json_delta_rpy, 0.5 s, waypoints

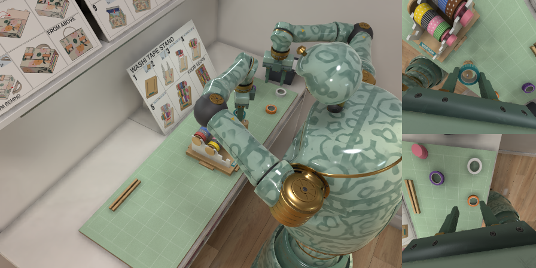R 390 -373 142, 0 1 -100, -95 -30 0, 48. L 423 -137 134, -1 1 -100, 49 -87 -1, 44. Base. Camera 36 753 1048, 36 -58 -73, -85 -53 0

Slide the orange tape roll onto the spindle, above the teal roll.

{"right": {"position": {"x": -0.4, "y": 0.2, "z": 0.3}}, "left": {"position": {"x": -17.8, "y": -11.2, "z": -10.9}, "grip": 0.31}, "base": {"forward": 0.3, "left": 0.6, "turn_left": 0.0}}
